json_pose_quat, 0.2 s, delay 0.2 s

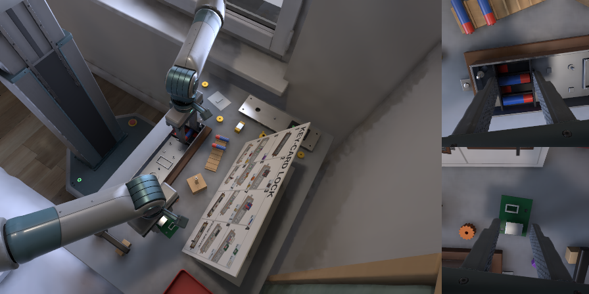R 507 -188 42, 0 0 -100, -10 -99 0, 46. L 401 94 50, 0 0 -100, 1 -100 0, 54. Base. Camera 704 -260 852, -20 41 -89, 85 52 5
{"right": {"position": [0.507, -0.188, 0.042], "rotation": [0.001, 0.999, -0.050, -0.002], "gripper": 0.046}, "left": {"position": [0.401, 0.094, 0.050], "rotation": [0.001, -1.000, -0.004, 0.001], "gripper": 0.054}, "base": [0.000, 0.000, 0.000]}

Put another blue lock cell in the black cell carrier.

{"left": {"position": [0.410, 0.100, 0.083], "rotation": [0.001, -0.998, 0.057, 0.002], "gripper": 0.059}}
